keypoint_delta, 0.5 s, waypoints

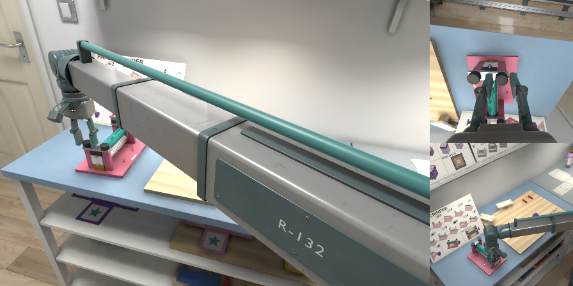R -367 412 664, 0 100 -1, -99 0 11, 34. Base. Camera 529, 3 52 85, 100 -5 0

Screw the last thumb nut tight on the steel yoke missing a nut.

R500501500473500486526500514 B500500500
